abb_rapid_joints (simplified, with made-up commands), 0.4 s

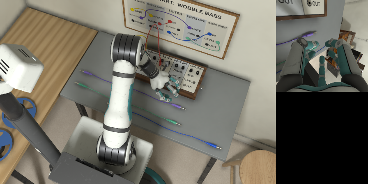R joints -12 41 114 -53 54 -157, 500 -69 937, -6 -67 -74, -83 -38 41, 42, tips 0 -29 146, 27 -9 147, 17 23 147, -17 23 147, -28 -9 147. Torso joints 767. Base. Camera -238 -257 2347, 43 22 -88, 41 -91 -3
MoveAbsJ [-12.2,41.0,114.5,-52.8,53.9,-157.0], v10, fine, tool0;
g_MoveTo 41.6;
Set_thumb [0.0,-29.1,146.2];
Set_index [27.1,-8.9,146.9];
Set_middle [16.8,22.9,147.0];
Set_ring [-16.9,23.4,146.6];
Set_little [-27.8,-9.3,146.5];
Set_torso [766.8];
Set_base [0.0,0.0,0.0];

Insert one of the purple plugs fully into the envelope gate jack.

MoveAbsJ [-9.1,47.3,111.3,-55.6,56.0,-167.4], v150, fine, tool0;
Set_thumb [0.0,-29.2,146.1];
Set_index [27.2,-8.8,146.9];
Set_middle [16.1,22.4,146.6];
Set_ring [-16.9,23.5,146.6];
Set_little [-28.2,-9.3,146.1];
Set_base [0.2,0.0,0.0];
